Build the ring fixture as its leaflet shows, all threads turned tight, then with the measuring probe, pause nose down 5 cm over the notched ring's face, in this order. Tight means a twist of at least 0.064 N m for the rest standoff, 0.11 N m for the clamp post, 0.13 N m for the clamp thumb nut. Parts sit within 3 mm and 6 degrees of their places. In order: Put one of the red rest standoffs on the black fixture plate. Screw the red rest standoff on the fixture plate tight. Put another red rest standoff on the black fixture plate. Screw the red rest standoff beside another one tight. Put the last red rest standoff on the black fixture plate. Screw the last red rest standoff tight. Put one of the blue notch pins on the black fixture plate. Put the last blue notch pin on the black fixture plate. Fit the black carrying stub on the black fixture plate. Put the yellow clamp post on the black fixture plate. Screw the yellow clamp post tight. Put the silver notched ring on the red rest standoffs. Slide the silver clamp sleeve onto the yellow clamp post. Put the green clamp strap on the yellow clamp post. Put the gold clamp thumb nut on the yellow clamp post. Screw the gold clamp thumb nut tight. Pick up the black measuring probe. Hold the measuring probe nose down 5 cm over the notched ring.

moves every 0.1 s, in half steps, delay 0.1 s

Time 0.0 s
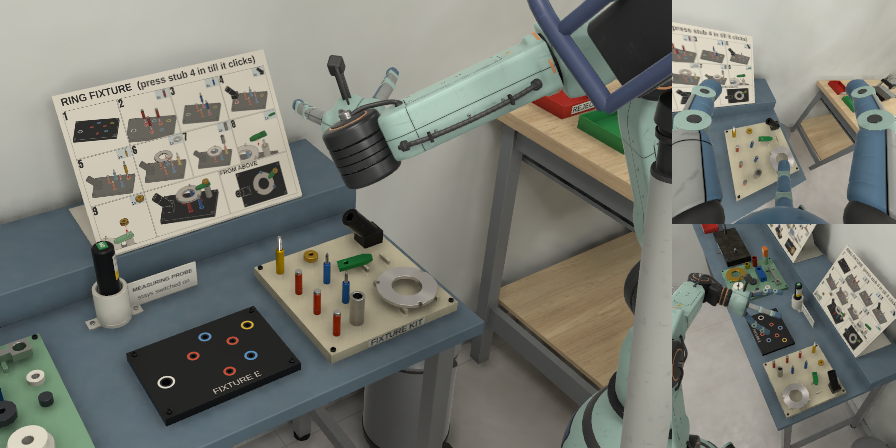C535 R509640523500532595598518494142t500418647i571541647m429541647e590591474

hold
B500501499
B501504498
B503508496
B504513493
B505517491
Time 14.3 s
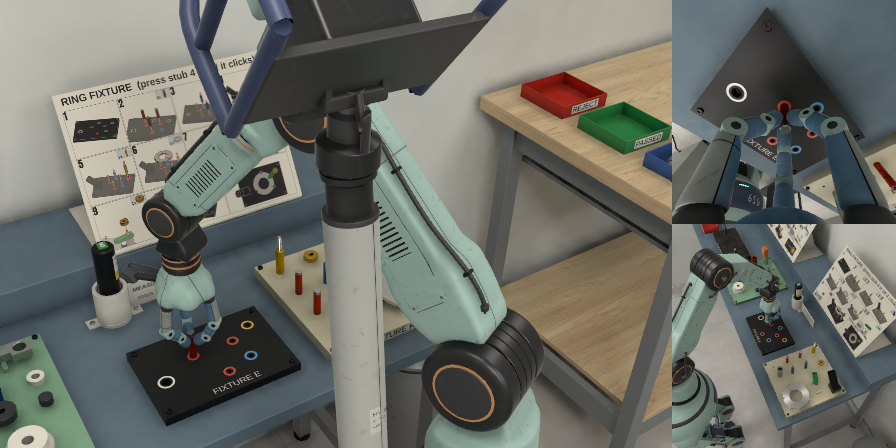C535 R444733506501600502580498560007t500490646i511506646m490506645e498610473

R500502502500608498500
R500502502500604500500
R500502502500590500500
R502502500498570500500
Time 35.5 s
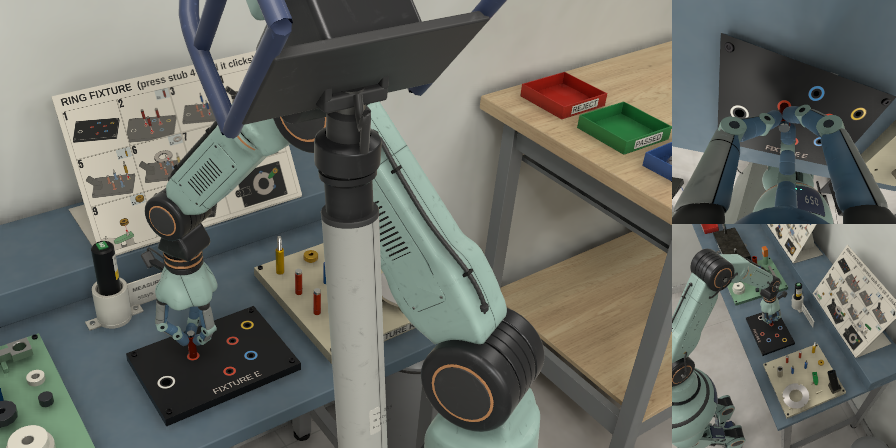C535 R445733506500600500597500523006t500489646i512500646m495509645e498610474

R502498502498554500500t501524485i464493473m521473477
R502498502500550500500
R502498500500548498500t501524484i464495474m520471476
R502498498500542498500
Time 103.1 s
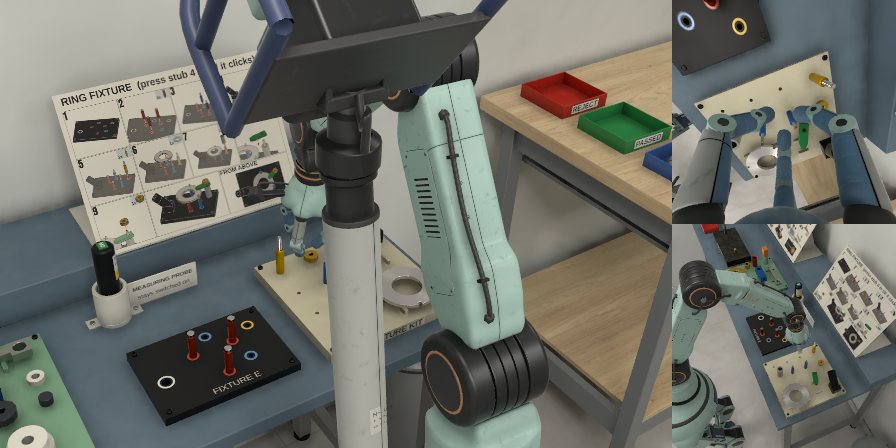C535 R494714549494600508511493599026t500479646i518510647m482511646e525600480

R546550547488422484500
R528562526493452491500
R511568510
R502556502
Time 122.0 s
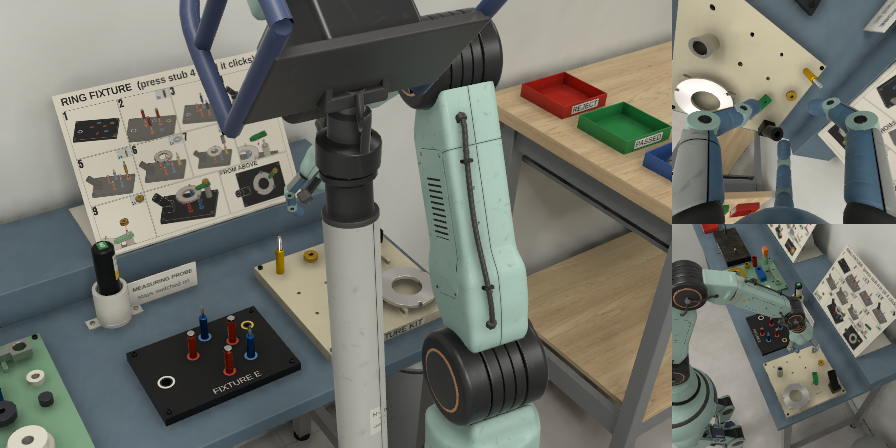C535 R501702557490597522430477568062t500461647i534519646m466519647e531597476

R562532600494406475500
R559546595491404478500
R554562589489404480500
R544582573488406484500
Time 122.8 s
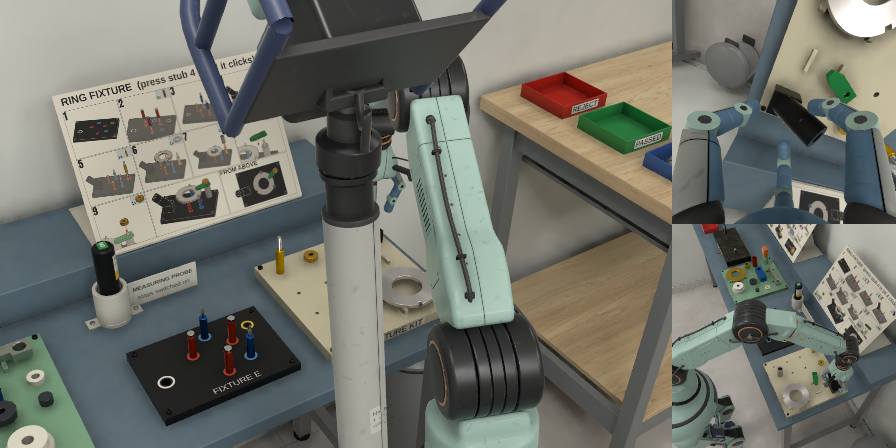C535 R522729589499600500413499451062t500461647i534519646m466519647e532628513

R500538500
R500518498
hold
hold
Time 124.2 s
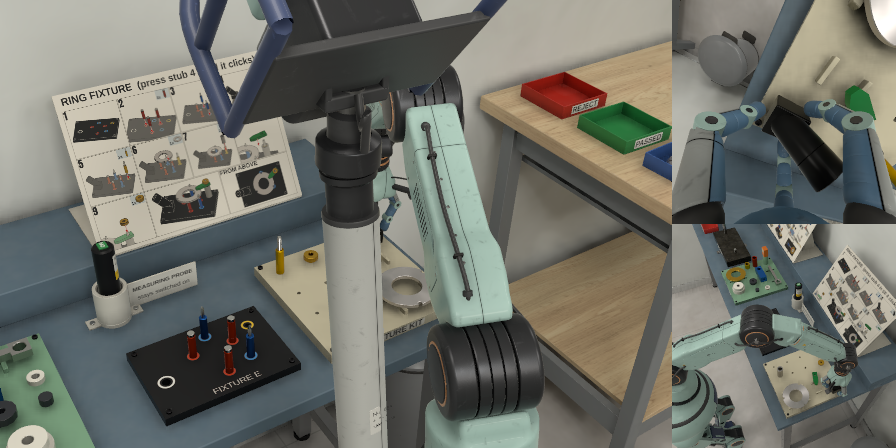C535 R521737588500600500415500448048t500470647i529517646m471517646e531630514

Rt500506500i496498500m504498500
Rt500506500i501500500m504497500
Rt500506497i492496497m508495497
Rt500517491i477487489m522487489
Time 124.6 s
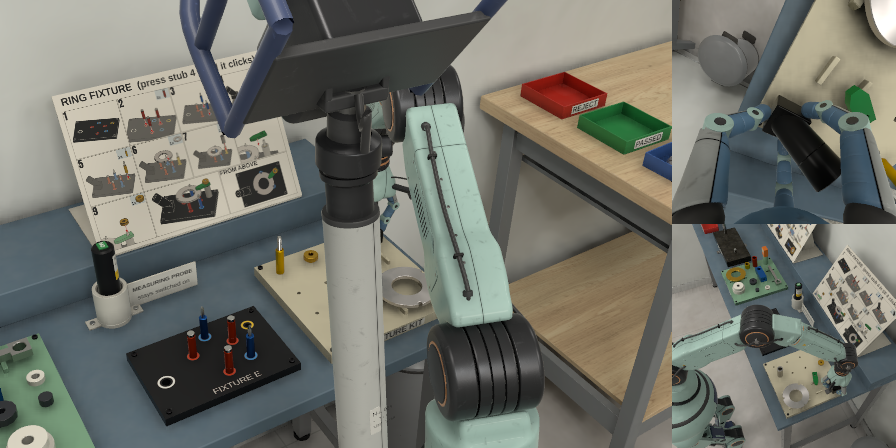C535 R521736589500600500415500448041t500475647i527516647m474515647e531630514

Rt500521489i471483485m527485485
R500500500
Rt500522489i470483483m530484483
Rt500523488i468483481m532483481
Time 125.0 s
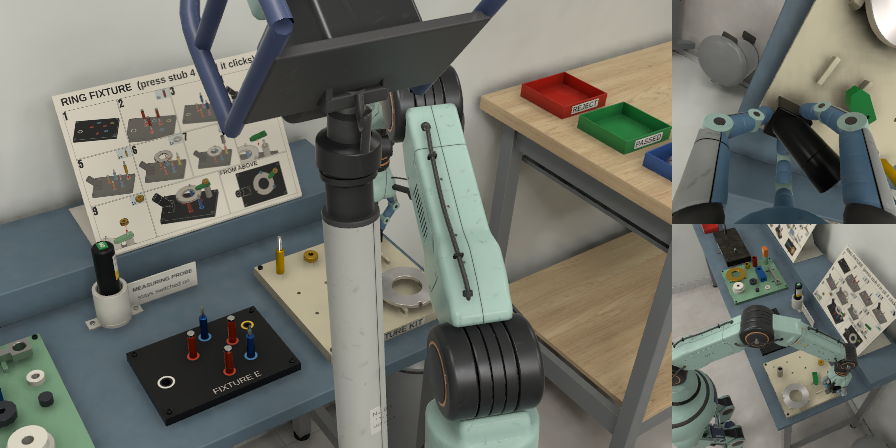C535 R521737589500600500415500448037t500477645i525514646m476513646e531630514

Rt500524488i468482481
R500498500i467482480
R500486500m532484480
R500474500
R500470500
R500472500t500524487i465482479m534483479
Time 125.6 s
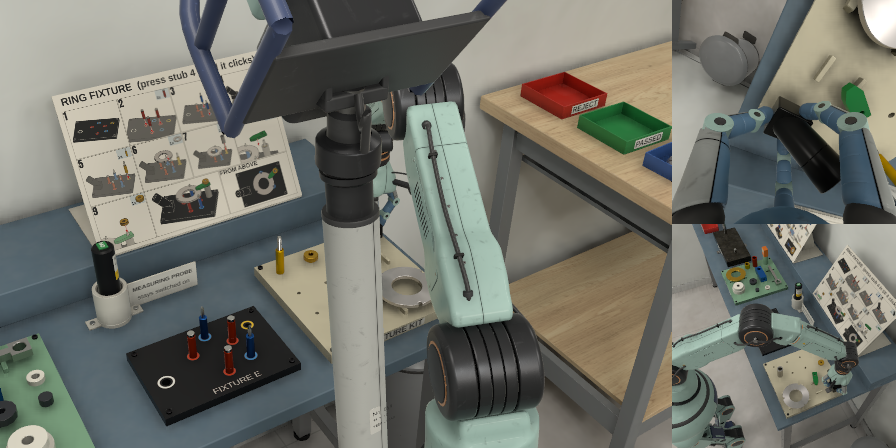C535 R521733589500600500415500447037t500478645i525514646m476514646e532628513

R500480500t500526485i464481476m536482476
hold
Rt500526486
hold
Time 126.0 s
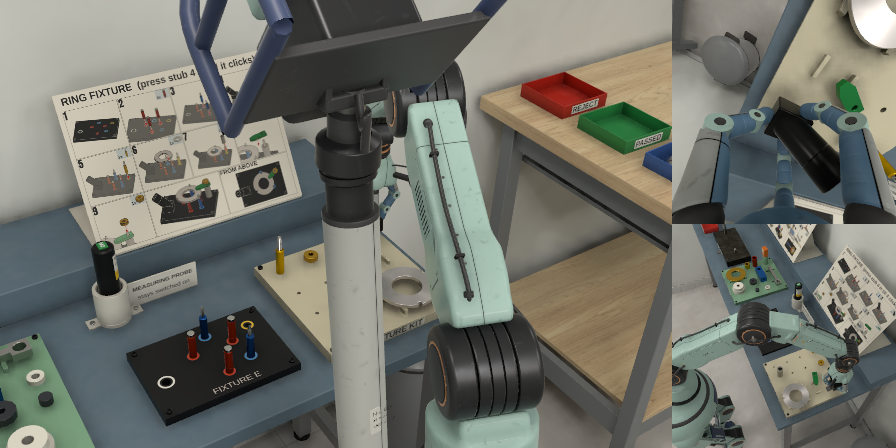C535 R521730589500600500415500448036t500479645i525514646m476514646e532627512

hold
R498486498
R493470491
R476456472
R457448451
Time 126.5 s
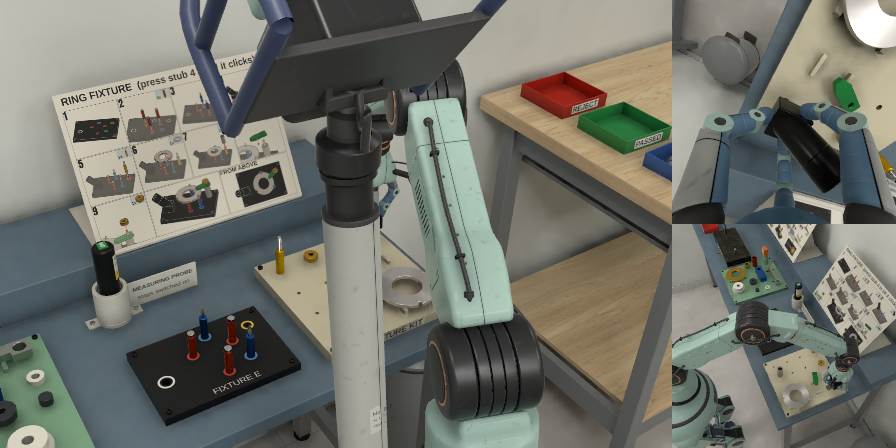C535 R520726587500600500415500448036t500479645i525514646m476514646e531623509

R439454431
R431466421498500502500
R426476414t500525487i463481476
R426482412
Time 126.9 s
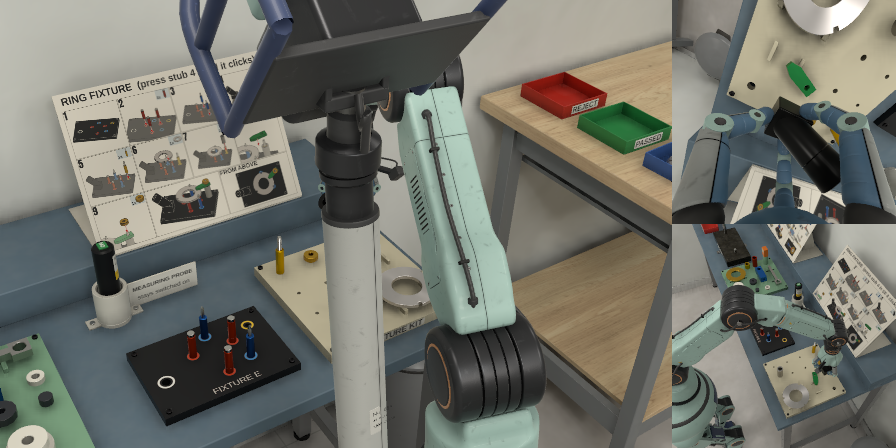C535 R507717572499600500415500448036t500479645i525514646m476514646e526611496

R426486414498500502500
R424490412
R426494412
R424496412498500502500
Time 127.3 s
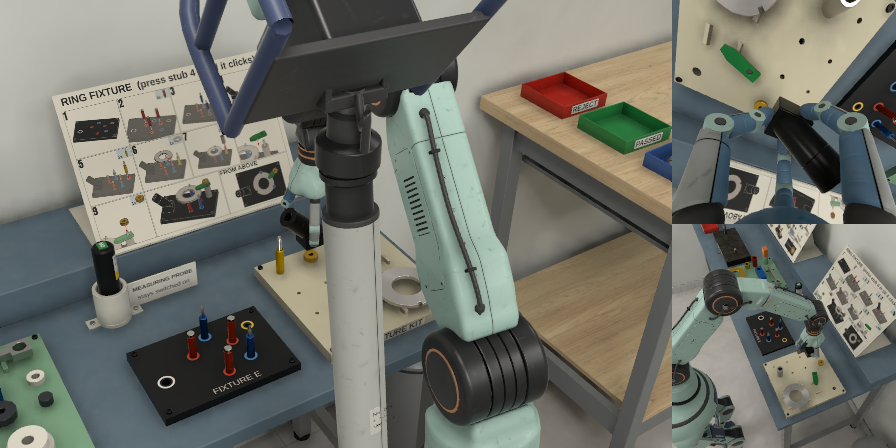C535 R490715553499600500415499448036t500479645i525515646m476514646e521604485

R422498412
R424498412496500501500t500524487i462482476m537483476
R424500412
R424502412498502502500
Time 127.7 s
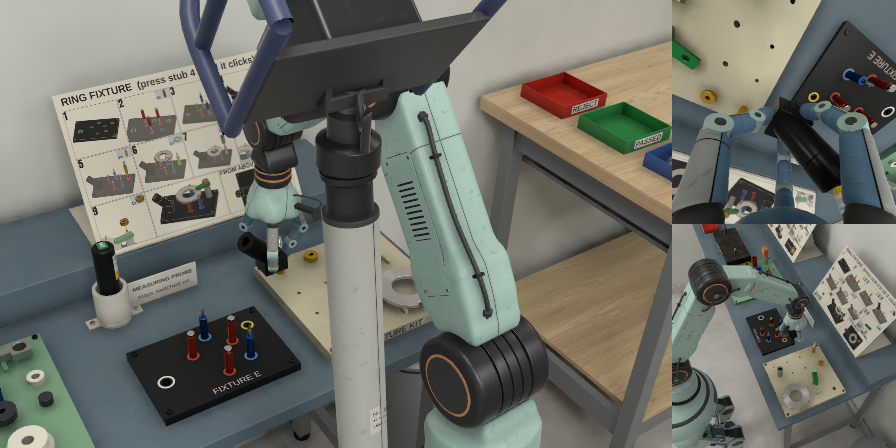C535 R473715533499600499415498448036t500479645i525515646m476514646e516601477

R424506412497502504500
R426508414
R424512414
R426516414
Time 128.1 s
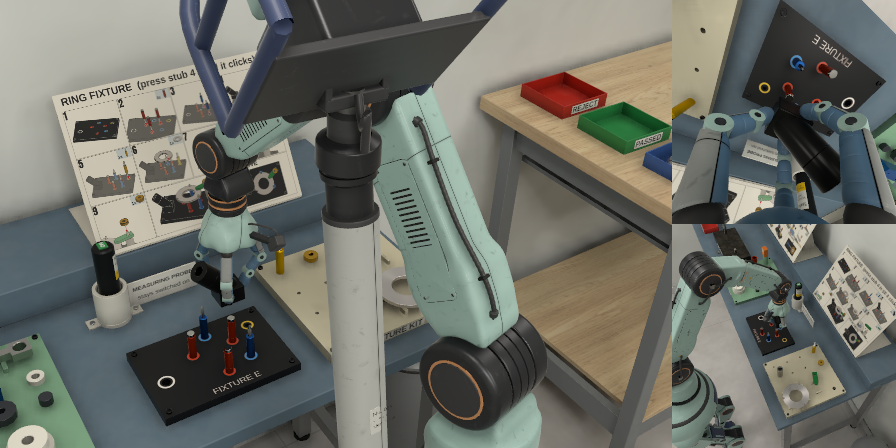C535 R456716514498600498414497449036t500479645i525515646m476514646e510601471

R427524417
R431534419497500504500
R445550435
R460558456
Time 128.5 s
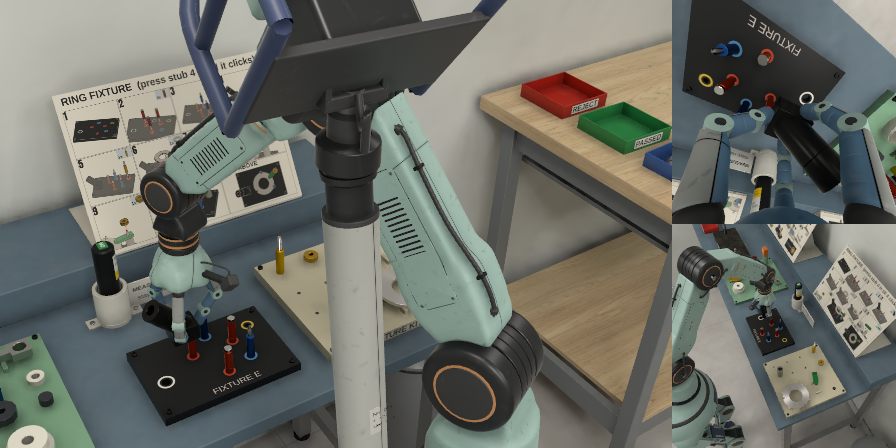C535 R441723496497600498414496449036t500479645i525515646m476514646e501605468

R479550479
R495534493t500523488i462482475
R502516500
hold
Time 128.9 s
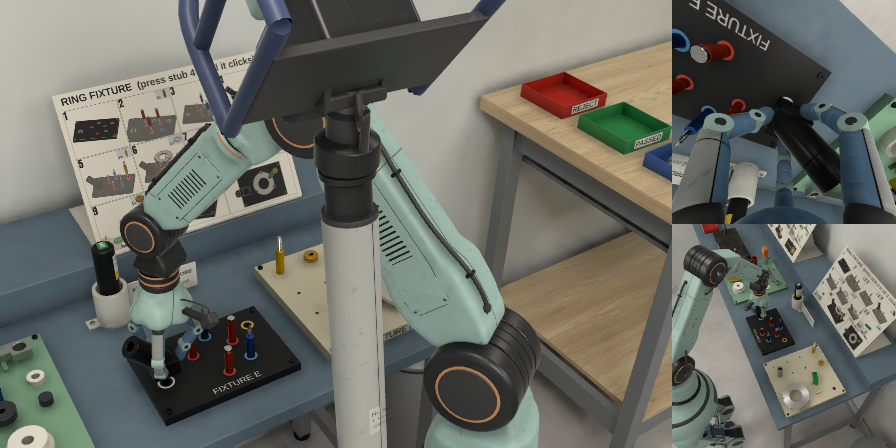C535 R437732492497600497414496449036t500479645i525515646m476514646e496609468

hold
R500500500
hold
Ri461482474m538483475
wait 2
R502502502
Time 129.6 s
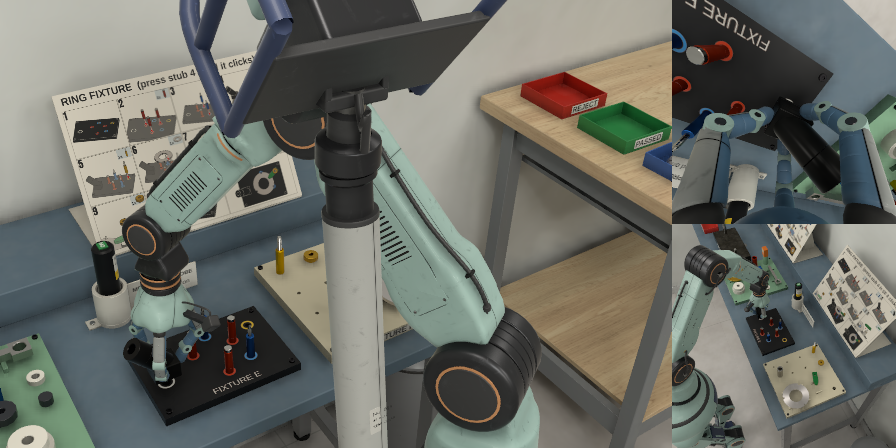C535 R437733492496600497414495449036t500479645i525515646m476514646e496609469

R502504502500498498500
R500506500
R500506500
R500506500t500522489
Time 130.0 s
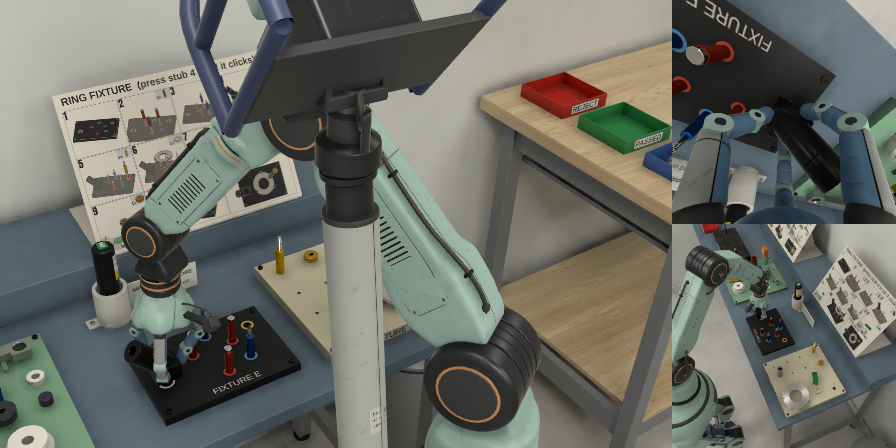C535 R437734492497600497415496448036t500479645i525515646m476514646e495610469

R500508500
R500510500
R500512500
R500512500
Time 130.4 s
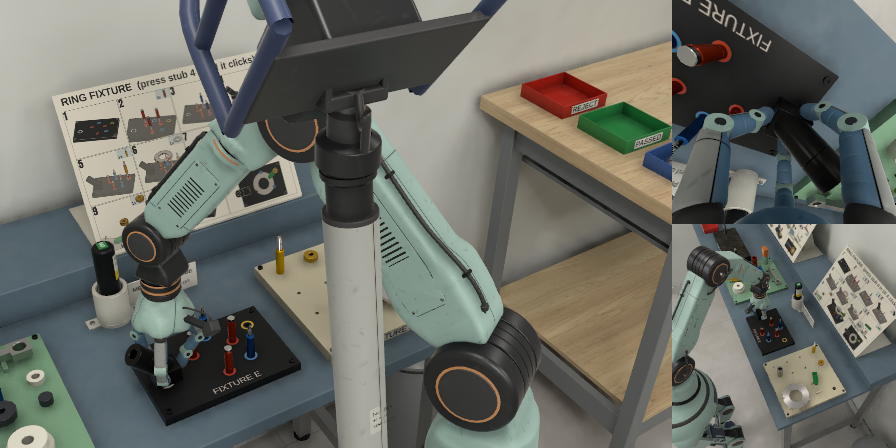C535 R437736492497600497415496448036t500479645i525515646m476514646e494611470

R500508500
R500504500
hold
hold
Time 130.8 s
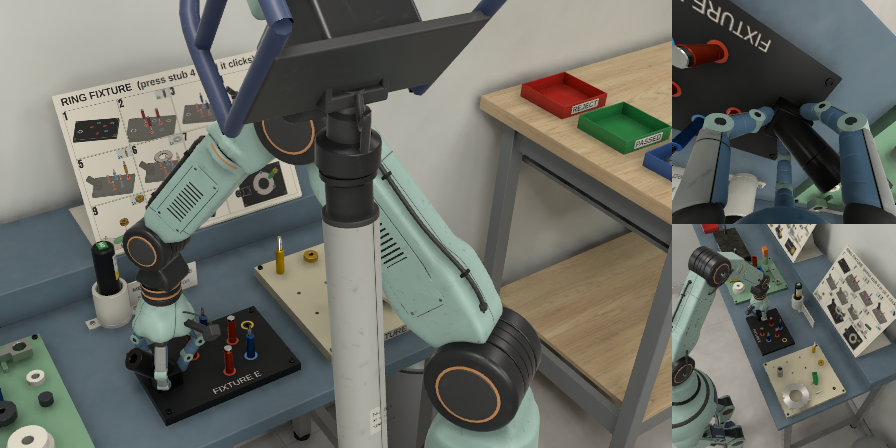C535 R437738492497600498415496448036t500479645i525515646m476514646e493611470

R500502500i460482473m539484474
R502506500
R502510500
R500516500t500521490i461482475
R500520500i462483475m538484475
R500522500t500525485i465479477m534479477
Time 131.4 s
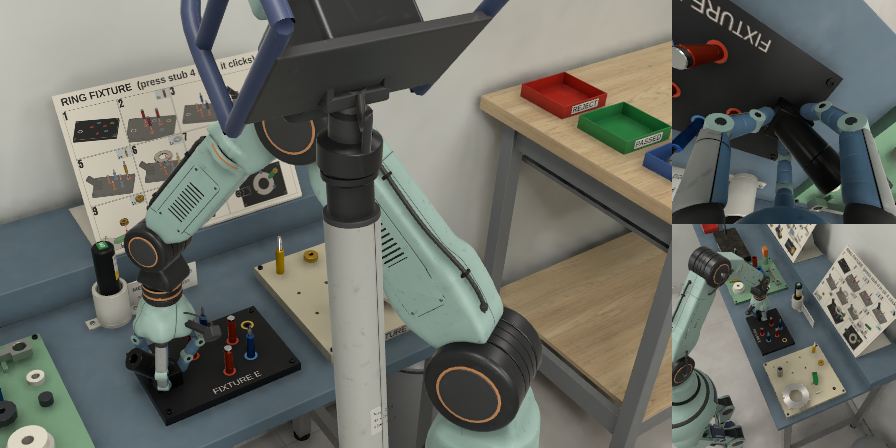C535 R437738492497600498415496448036t500479645i525515645m476515645e493612470

hold
hold
R500514500
R500508500
R500502500
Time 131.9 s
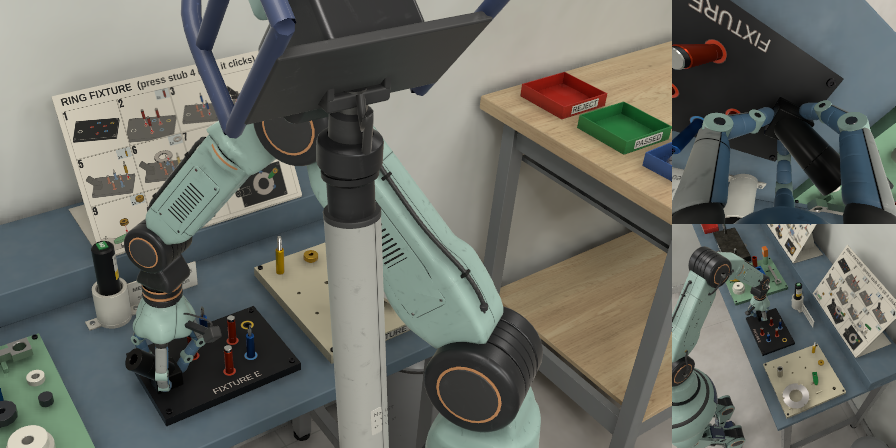C535 R437738492497600497415496448036t500479644i525514645m476514645e493612470

R502496500
R502494500
R502492500
hold
hold
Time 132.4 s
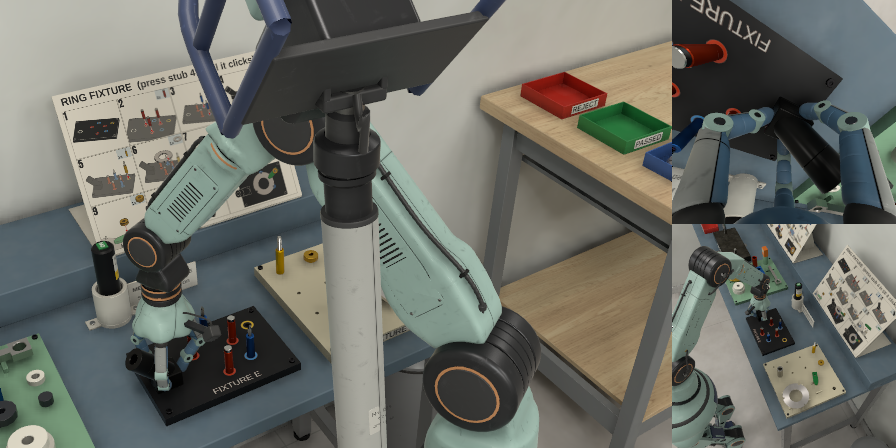C535 R437738492497600497415496448036t500479644i525514645m476514645e493612470

Rt500513494i480489491m519489491
Rt500499500i499500500m501500500
Rt500498500i502501500m498501500
Rt500496500i503502500m497502500
Rt500488501i507504500m493504500
Rt500488501i508505500m492505500
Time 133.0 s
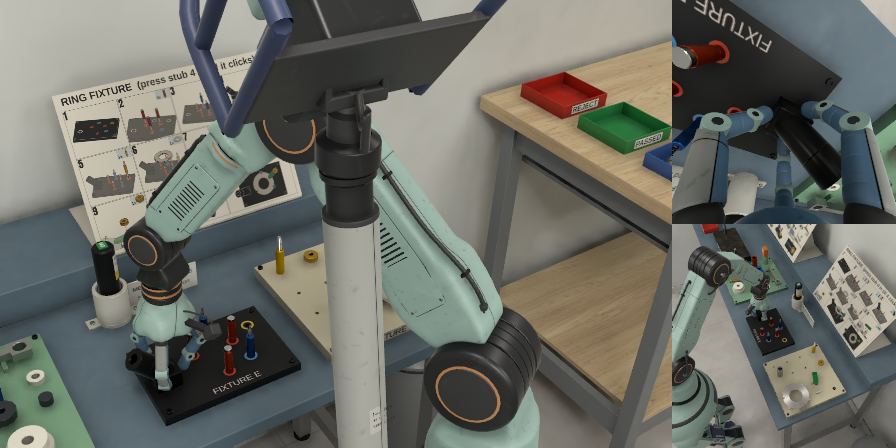C535 R437737492497600497415496448043t500475645i528516646m473516646e494611470

Rt500490501i504503500m495503500
Rt500495501m499501500
R500494500
R500484500
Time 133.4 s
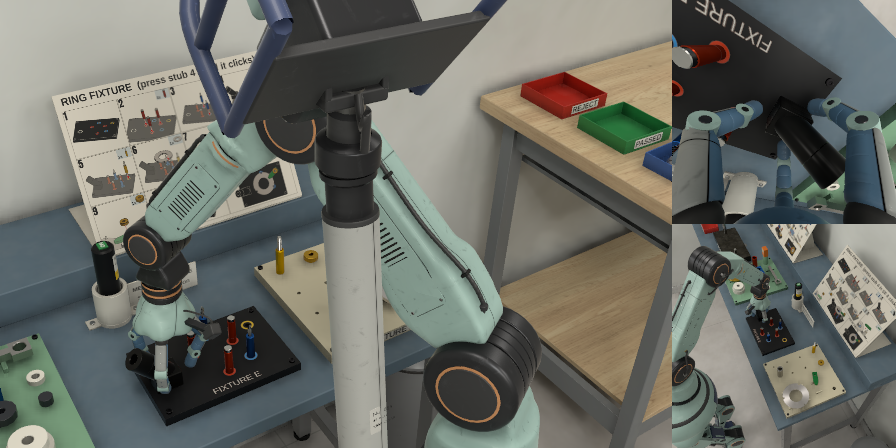C535 R437737492497600497415496448060t500463646i534519646m467519646e494611470

R498468500
R498452500
R500448500
R502460500
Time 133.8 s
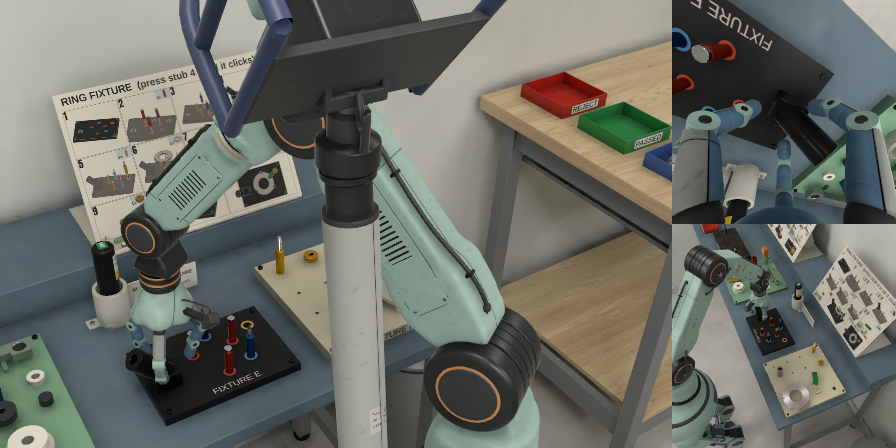C535 R437729492497600498415496448060t500463646i534519646m467519646e498607467

R500478500
R498492500
hold
hold
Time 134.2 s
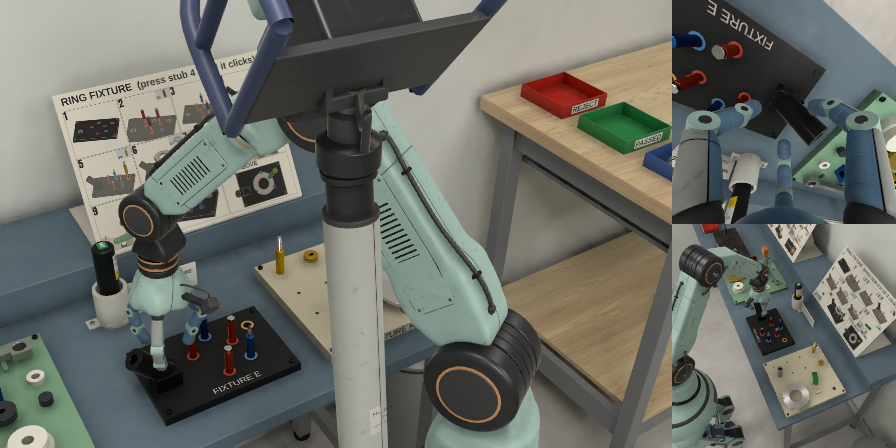C535 R437725492497600498415496448060t500463646i534519646m467519646e499606467

hold
R500484500t500511500i490494500m509494500
R502466502
R510442516502498502500t500512500i490494500m510494500
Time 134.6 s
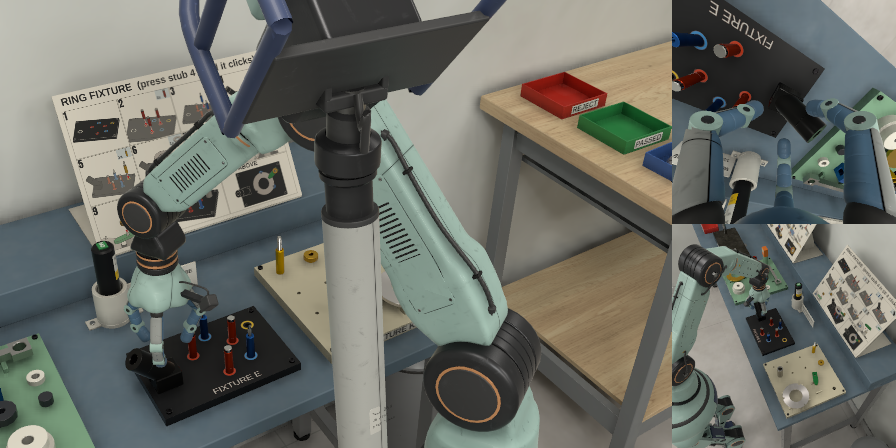C535 R437721492497600498415496448045t500471647i527516646m473515646e501604466

R521428533503496505500t500505500m504498500
R539438562511492510500t500504500i496498500m504498500
R554464589518490515500i496498500m503498500
R562480602522488515500t500506498i493496498m507496498
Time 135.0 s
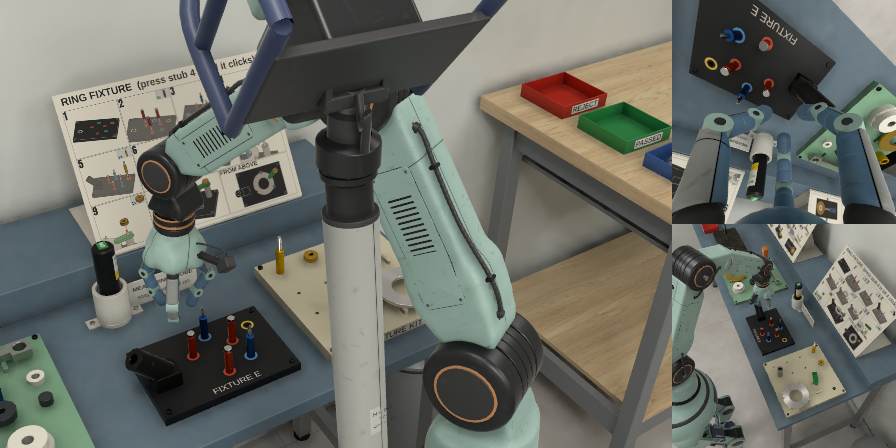C535 R445709506489599505418494443032t500477646i521512646m479512646e513598465

R562490602524486516500t500501500i498499500m502499500
R563494606521486511500t500506498i493496497m507496497
R563498606514486502500t500498501i502501501m499501501
R561504606503488492500
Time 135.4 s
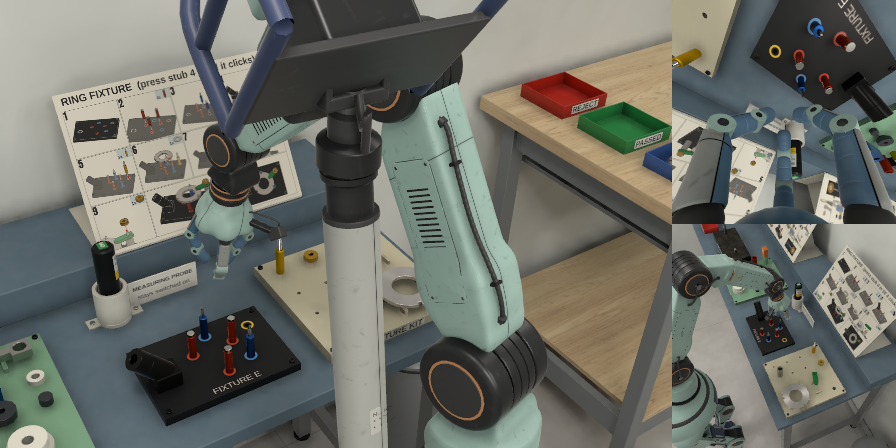C535 R458707528481597516425496434021t500481645i516509645m484509645e520596468

R559510608492488485500
R557516607485486478500m498501501
R555524605483486475500
R553544597487488480500
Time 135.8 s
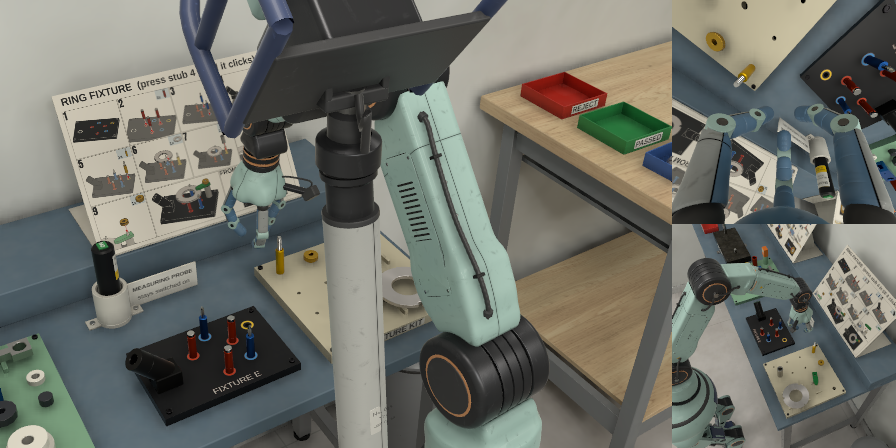C535 R472710551494600505432499427028t500478646i519511646m481511646e517606484

R545564579490492486500
R526576544495496491500
R508576515
R500558500
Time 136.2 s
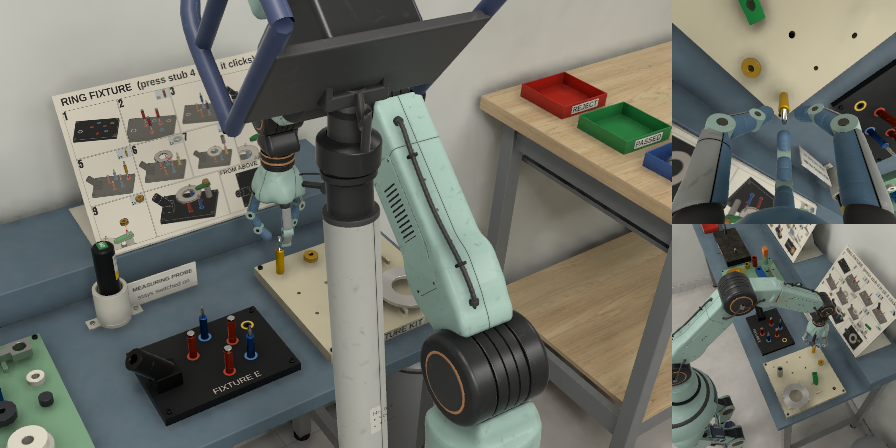C535 R478726562501600499435500424028t500478646i519511646m481511646e513618497

R500536498
R500518498
hold
hold
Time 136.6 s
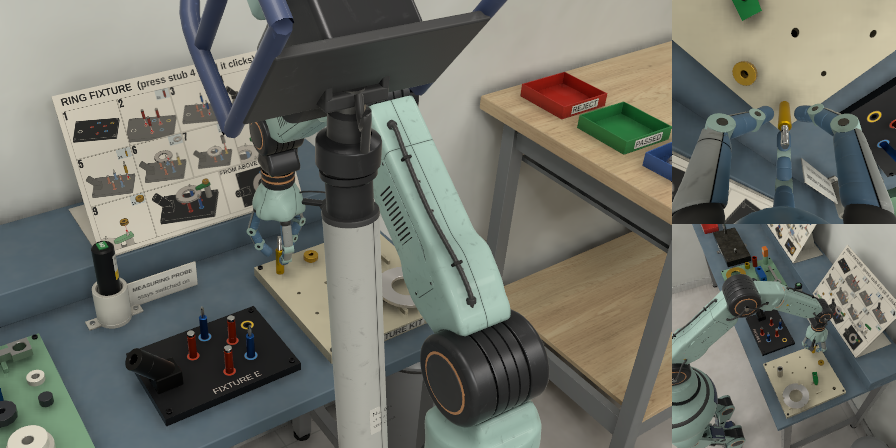C535 R478731562501600500435500424028t500478646i519511646m481511646e512619499

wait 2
Rt500505500i496498500m504498500
hold
Rt500505500m504498500
Rt500505500i496498500m504497500
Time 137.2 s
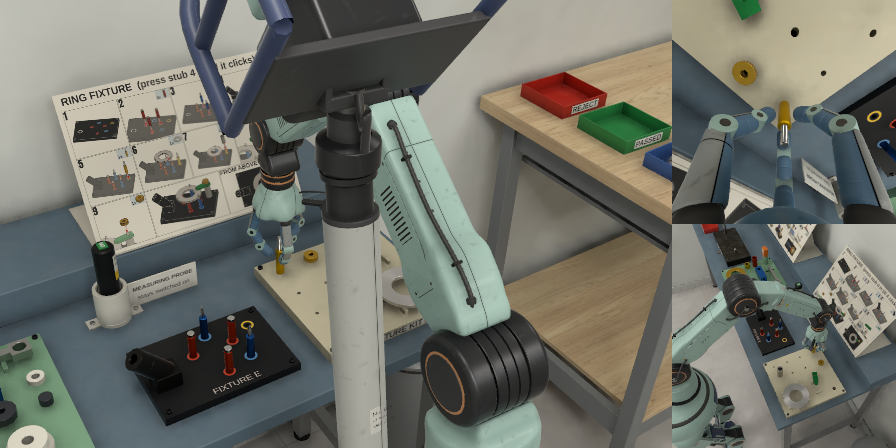C535 R478730562501600500435500424021t500482646i517510646m484509647e512619498

Rt500505500i496498500m504498500
Rt500505500i496498500m504497500
Rt500505500i496498500m505497500
Rt500503499i497498499m504498498
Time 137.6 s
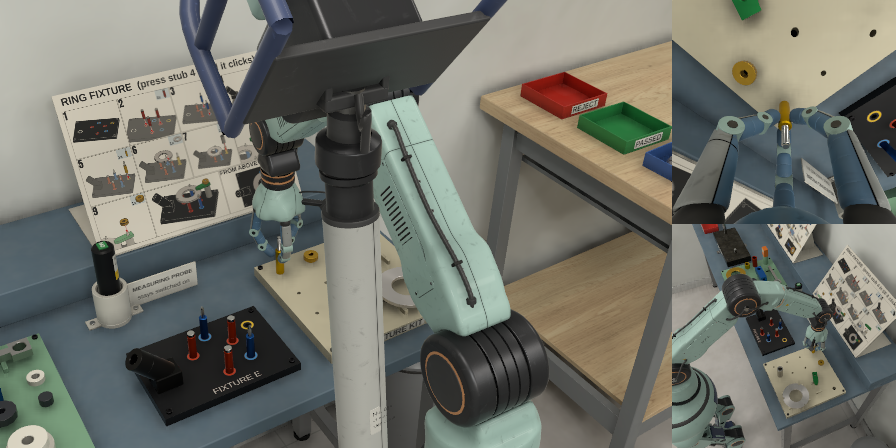C535 R478730562501600500435500424013t500487647i513508647m487508647e512619498

Rt500508495i489493494m512493493
Rt500514491i482489488m518489487
R500494500t500515491i480489487m520488487
R500484500m519489487
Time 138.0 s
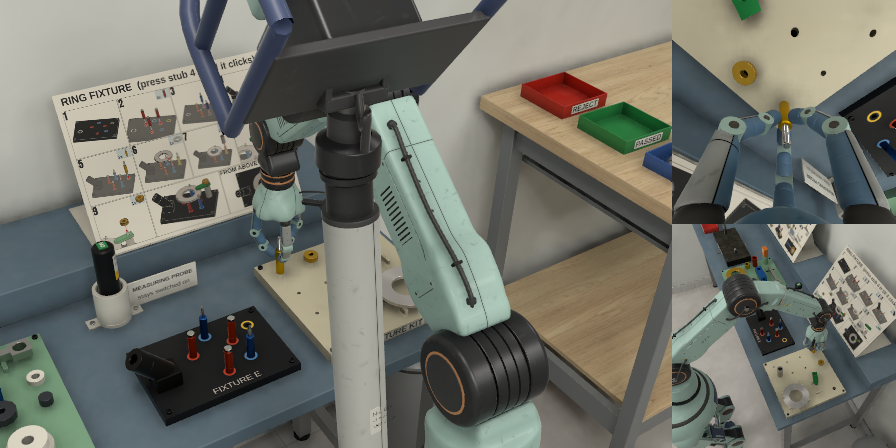C535 R478730562501600500435500424010t500488646i512507646m489507646e512619498

R495470491500486500500
R490456472500460500500
R480456445500436500500
R470470415500418500500
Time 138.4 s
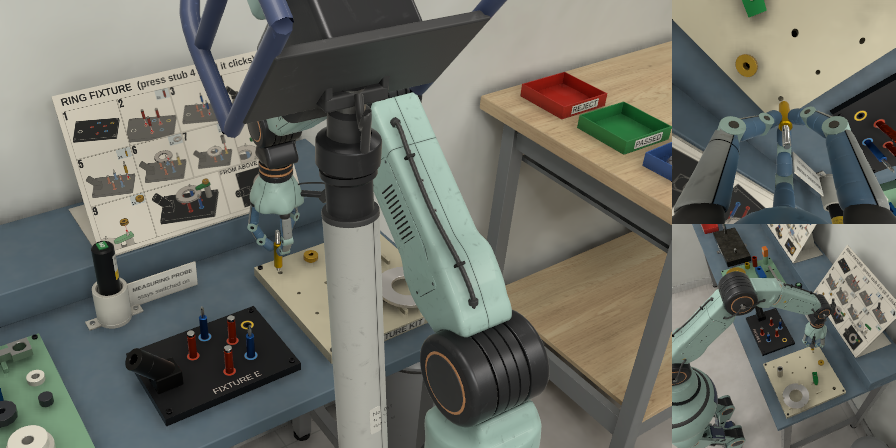C535 R477723558500600500452501412010t500488646i512507646m489507646e513613492

R463484396500410500500
R461494391500408500500
R466510402498412500500
R472528417498420500500
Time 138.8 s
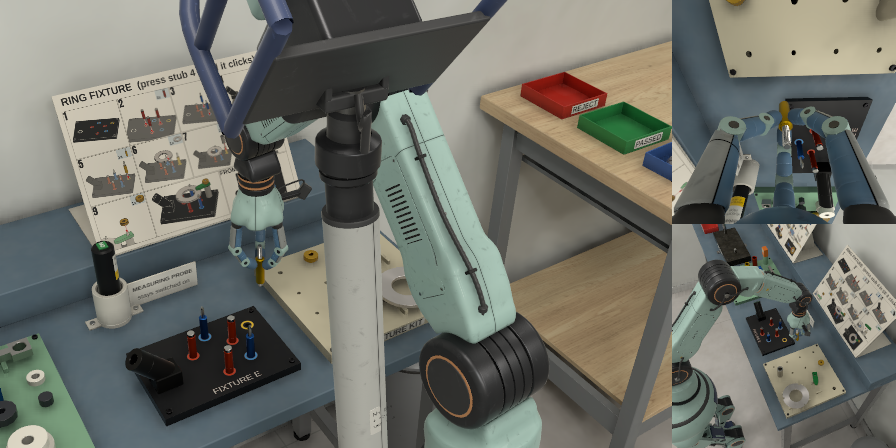C535 R469720536500600501517501401010t500488646i512507646m489507646e512605481

R480534445498442500500
R491532476500474500500
R499522496
hold
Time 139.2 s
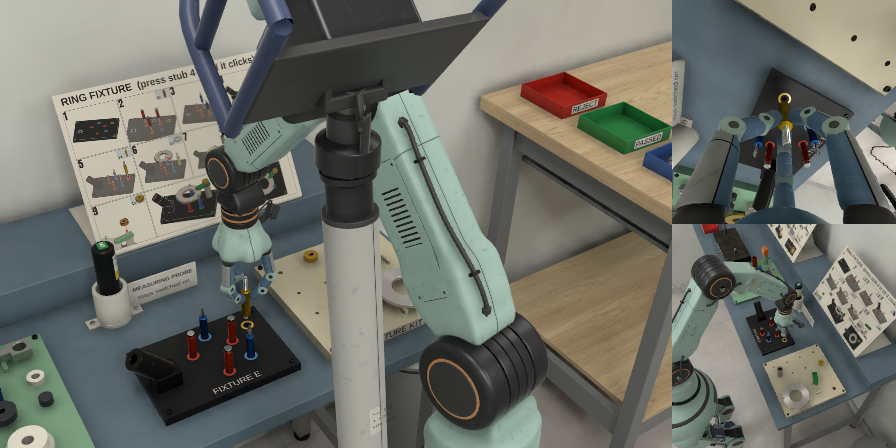C535 R465727526501600501550501413010t500488646i512507646m489507646e510606480

R500502500
hold
hold
Ri480490487m518489488
hold
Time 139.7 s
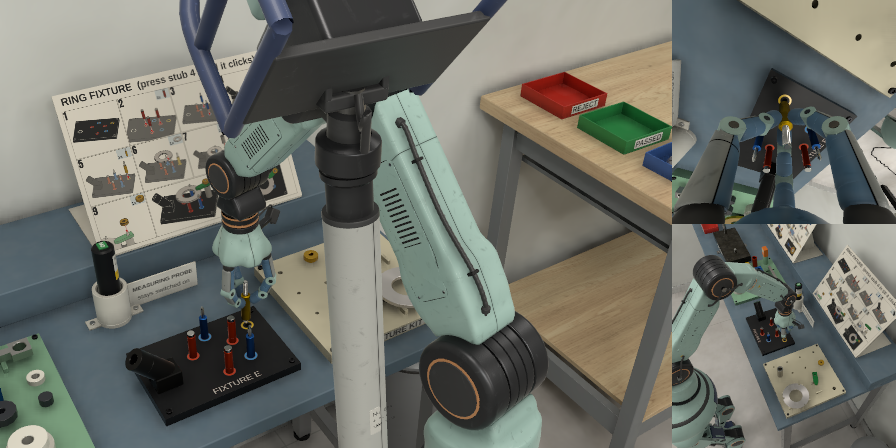C535 R465728526500600501549500413010t500488646i512507646m489507646e509606480

hold
R500502500499500496500
R500506500497500493500
R500506502
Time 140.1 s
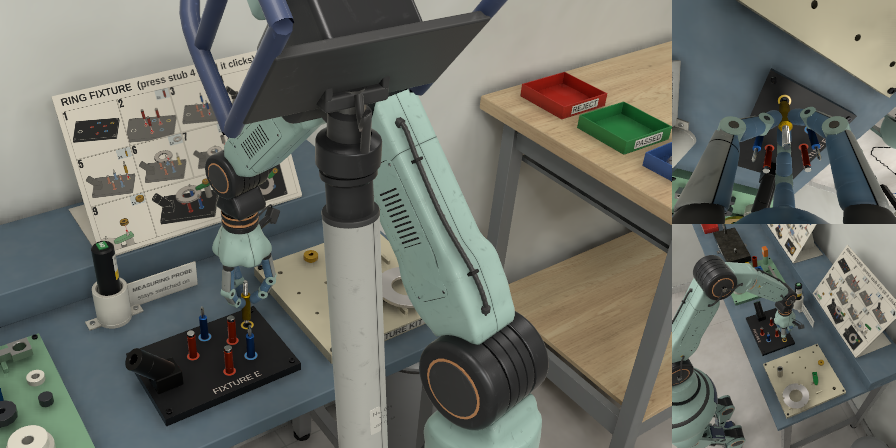C535 R465728526502600500549499413010t500488646i512507646m489507646e508607480

R500504502
R500506500
R500510498
R500510500
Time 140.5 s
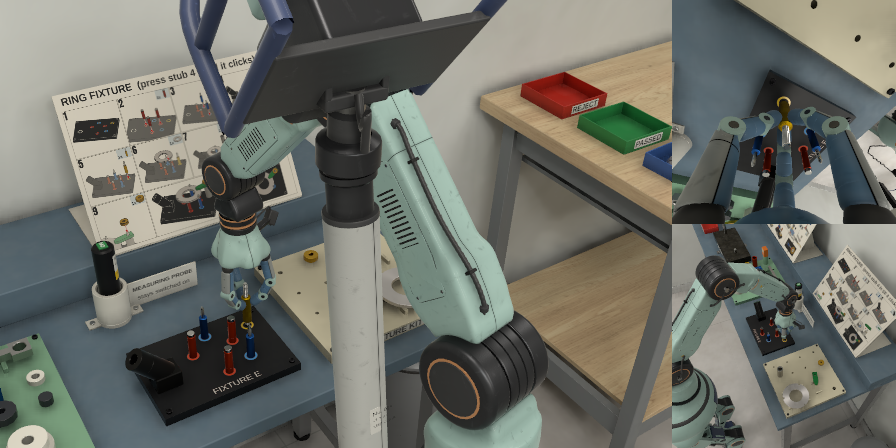C535 R465730526503600499549498413010t500488646i512507646m489507646e508608481

R500508500
R500504500
hold
R500504500
hold
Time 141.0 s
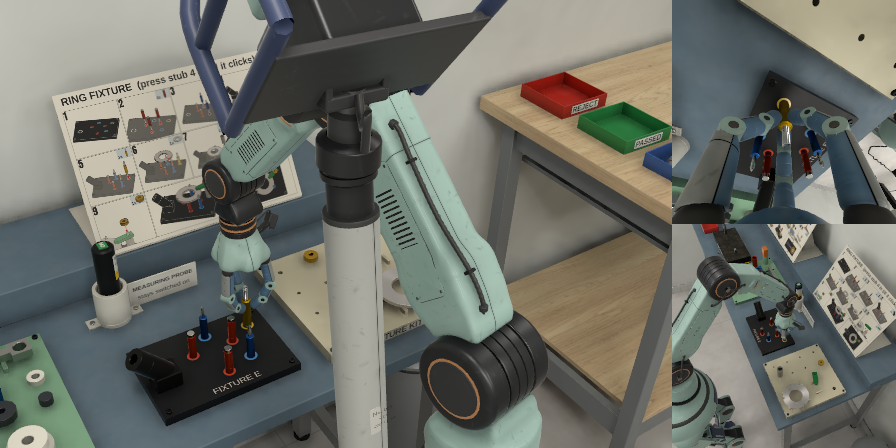C535 R465731526503600499549498413010t500488646i512507646m489507646e507608482

R500504500500504498500
R500504500500528498500
R502504500500556500500
R502504500500584500500i479491487
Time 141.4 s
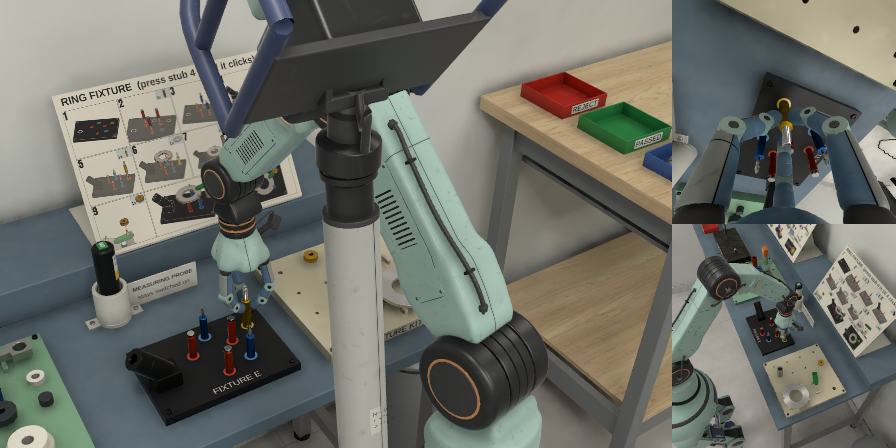C535 R465731526503600499530498405010t500489646i512507646m489507646e507609482

R502504500500606500500
R502504500500616500500
R502504500498618500500
R502504500498616500500
